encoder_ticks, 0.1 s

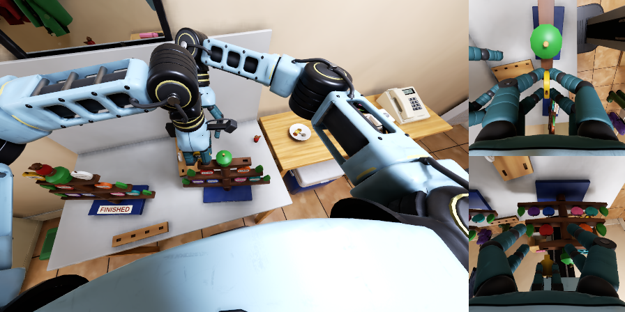R joints 85 9 -82 64 -70 106 -20, 440 -1 272, -49 10 -87, -19 -98 0, 60, tips 19 -38 131, 19 38 131, -19 38 131, -19 -38 131. L joints 95 24 -83 118 -84 96 -96, 343 18 301, 2 0 -100, -98 19 -2, 1, tips 19 8 130, 19 -9 131, -19 -8 131, -19 9 130. Torso joints 777. Base. Head -14 60. Camera 119 -16 660, 48 -12 -87, -24 -97 0
3012,2150,1120,2774,1253,3255,1822,60,19,-38,131,19,38,131,-19,38,131,-19,-38,131,3124,2318,1099,3390,1095,3137,954,1,19,8,130,19,-9,131,-19,-8,131,-19,9,130,777,0,0,2048,1890,2732

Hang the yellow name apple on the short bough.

3012,2150,1120,2774,1253,3255,1822,60,19,-38,131,19,38,131,-19,38,131,-19,-38,131,3120,2325,1096,3394,1090,3134,951,0,19,-14,118,19,27,104,-19,28,103,-19,-26,104,777,0,0,2048,1889,2731
